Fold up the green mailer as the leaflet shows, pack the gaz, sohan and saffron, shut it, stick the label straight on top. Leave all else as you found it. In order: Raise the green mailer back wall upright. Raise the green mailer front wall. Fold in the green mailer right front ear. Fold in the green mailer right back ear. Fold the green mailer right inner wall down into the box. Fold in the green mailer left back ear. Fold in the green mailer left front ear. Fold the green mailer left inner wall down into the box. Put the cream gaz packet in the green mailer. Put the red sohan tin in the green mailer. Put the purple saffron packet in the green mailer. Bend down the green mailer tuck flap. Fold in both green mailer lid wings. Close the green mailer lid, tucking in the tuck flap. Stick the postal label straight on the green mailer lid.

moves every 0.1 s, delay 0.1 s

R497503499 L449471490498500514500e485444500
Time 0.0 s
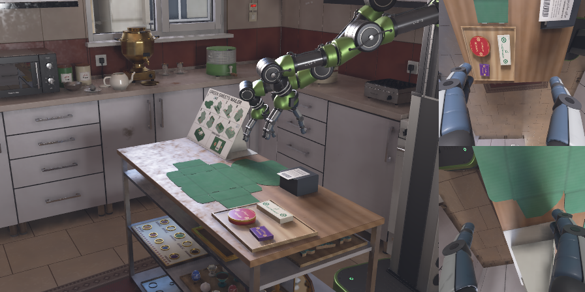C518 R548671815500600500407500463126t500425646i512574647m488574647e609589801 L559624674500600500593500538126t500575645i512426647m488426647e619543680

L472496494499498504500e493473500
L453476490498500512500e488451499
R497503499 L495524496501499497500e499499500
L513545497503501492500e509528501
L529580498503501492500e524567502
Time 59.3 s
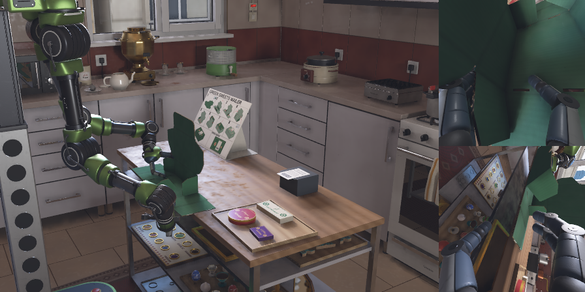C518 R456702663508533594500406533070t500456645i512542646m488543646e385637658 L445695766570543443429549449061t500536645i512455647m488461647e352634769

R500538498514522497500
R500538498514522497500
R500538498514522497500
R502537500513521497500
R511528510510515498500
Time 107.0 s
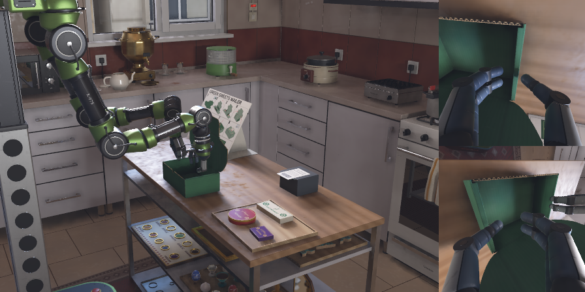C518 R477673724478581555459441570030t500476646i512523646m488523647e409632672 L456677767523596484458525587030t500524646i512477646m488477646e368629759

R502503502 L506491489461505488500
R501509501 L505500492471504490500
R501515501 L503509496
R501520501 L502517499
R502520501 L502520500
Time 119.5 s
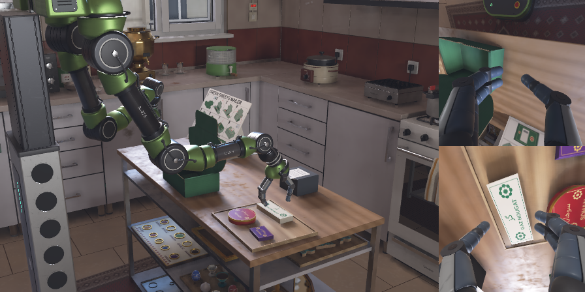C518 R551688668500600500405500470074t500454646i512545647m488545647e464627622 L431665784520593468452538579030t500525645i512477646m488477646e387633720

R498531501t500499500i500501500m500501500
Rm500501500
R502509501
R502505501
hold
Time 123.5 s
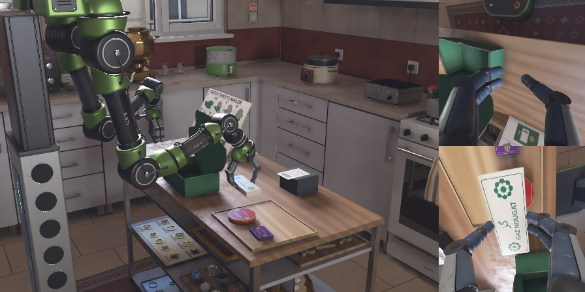C518 R519668666500600500407500463053t500462645i512531647m488533647e439636611 L431665784520593468452538579030t500525645i512477646m488477646e387633720

R431502511500496501500
R437501528
R444501544500496500500
R449501554
R452501560500497501500
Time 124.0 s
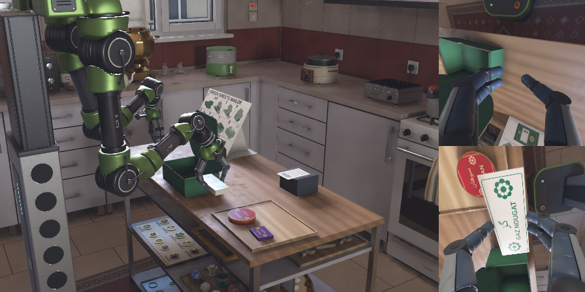C518 R492668672500600500409500459053t500462645i512531647m488533647e427637602 L431665784520593468452538579030t500525645i512477646m488477646e388633720

R455501562500497501500
R463503566500496501500
R472505570
R481507573500497501500
R487507576
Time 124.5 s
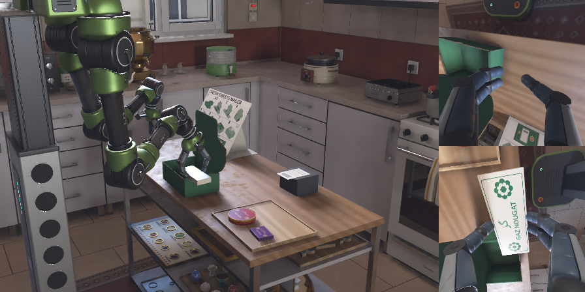C518 R474668698500600499411500455053t500462645i512531647m488533647e433636617 L431665784520593468452538579030t500525645i512477646m488477646e388633720

R490507577501498500500
R490508577
R490510575501499500500
R491515572
R494529561
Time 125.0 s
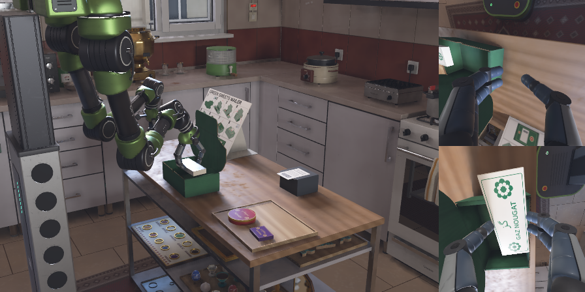C518 R470672728500600499411500454053t500462645i512531647m488533647e437628641 L431665785520593468452538579030t500525645i512477646m488477646e387633720

R497543548
R501557530
R503562517
R504557507
R503547503
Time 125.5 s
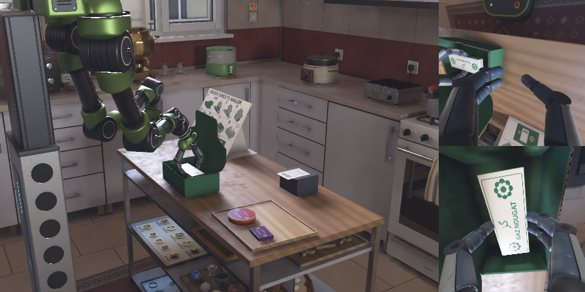C518 R468686743500600499411499453053t500462645i512531647m488533647e439621653 L431665785520593468452538579030t500525645i512477646m488477646e387633720

R503531501
hold
hold
hold
hold
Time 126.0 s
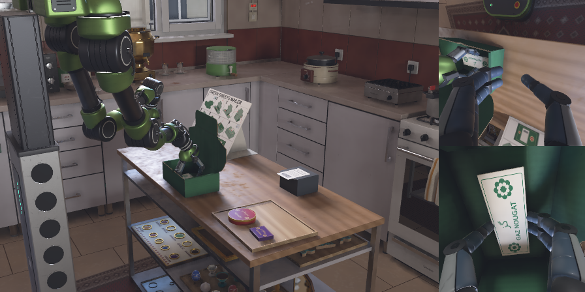C518 R469697743500600500412500453053t500462645i512531646m488533646e439619656 L430665784520593468452538579030t500525645i512477646m488477646e387633720

Rt500513498i500488498m500493499
Rt500504500i500496500m500497500
Rt500499500i500501500m500501500
R501508500t500497500i500501500m500501500
Rt500496500i500502500m500503500
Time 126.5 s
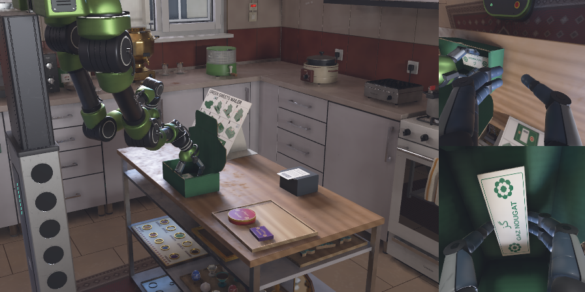C518 R469697743500600500411500453056t500461645i512533646m488534646e439619656 L431665784520593468452538579030t500525645i512477646m488477646e388633720

Rt500496500i500503500m500503500
Ri500503500m500503500
Rt500501500i500506500m500504500
hold
hold
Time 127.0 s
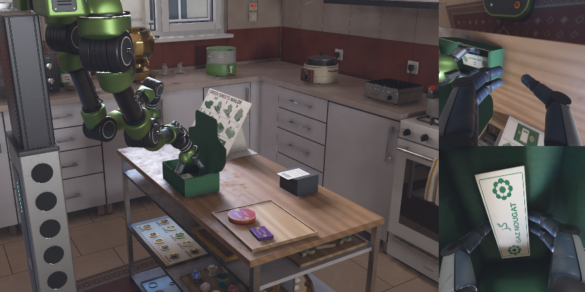C518 R469698743500600500412500453063t500457645i512536646m488538646e439619656 L431665784520593468452538579030t500525645i512477646m488477646e387633720

R502501501
R502494501
R501484501
R500468500
R499454500
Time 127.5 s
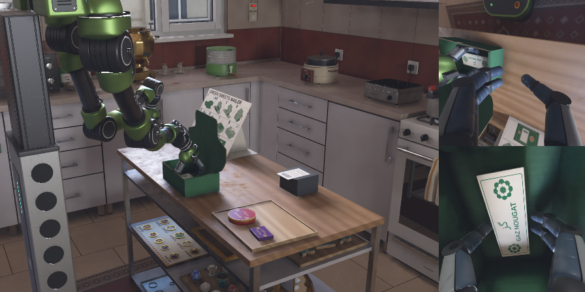C518 R469695743500600500412500453064t500459645i512540646m488540646e439620654 L431665784520593468452538579030t500525645i512477646m488477646e387633720

R498445499
R498444499
R499458499
hold
R501492500
